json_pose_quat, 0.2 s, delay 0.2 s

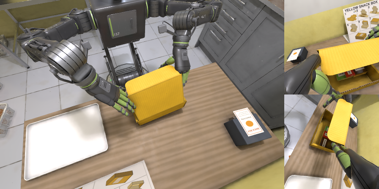R 563 -201 1002, 3 -34 -94, 35 88 -31, 30, tips 56 104 75, 27 144 96, 4 153 103, -18 144 97, -40 124 85. L 529 75 981, 0 -39 -92, -99 -9 4, 96, tips 15 12 123, 21 -106 124, 4 -106 125, -13 -107 122, -28 -105 102. Base. Camera 791 -144 1447, -43 17 -89, 35 94 1
{"right": {"position": [0.563, -0.201, 1.002], "rotation": [0.046, 0.175, 0.969, -0.167], "gripper": 0.030, "thumb": [0.056, 0.104, 0.075], "index": [0.027, 0.144, 0.096], "middle": [0.004, 0.153, 0.103], "ring": [-0.018, 0.144, 0.097], "little": [-0.040, 0.124, 0.085]}, "left": {"position": [0.529, 0.075, 0.981], "rotation": [0.147, 0.727, -0.657, 0.132], "gripper": 0.096, "thumb": [0.015, 0.012, 0.123], "index": [0.021, -0.106, 0.124], "middle": [0.004, -0.106, 0.125], "ring": [-0.013, -0.107, 0.122], "little": [-0.028, -0.105, 0.102]}, "base": [0.000, 0.000, 0.000]}

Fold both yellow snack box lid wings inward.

{"right": {"position": [0.562, -0.179, 1.011], "rotation": [0.052, 0.170, 0.957, -0.231], "gripper": 0.026, "thumb": [0.055, 0.104, 0.074], "index": [0.020, 0.145, 0.094], "middle": [0.015, 0.146, 0.109], "little": [-0.041, 0.125, 0.084]}, "left": {"position": [0.530, 0.093, 0.958], "rotation": [0.189, 0.718, -0.648, 0.168], "index": [0.022, -0.109, 0.123], "middle": [0.004, -0.107, 0.125], "little": [-0.028, -0.104, 0.102]}}
